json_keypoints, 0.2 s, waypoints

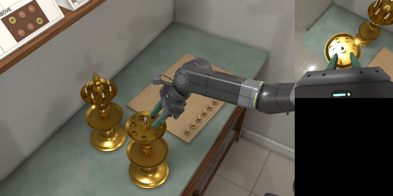R 582 -92 1112, 50 25 -83, 44 -90 0, 38. Base. Camera 346 550 1912, 26 -65 -72, -94 -34 -4
{"arm": {"points": [521.8, -122.2, 1211.4, 569.3, -66.2, 1112.0, 595.0, -118.7, 1111.9]}, "base": [0.0, 0.0, 0.000]}

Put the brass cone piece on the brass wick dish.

{"arm": {"points": [497.3, -153.6, 1227.0, 546.7, -99.3, 1127.7, 570.5, -152.6, 1127.6]}, "base": [0.0, -0.1, 0.000]}
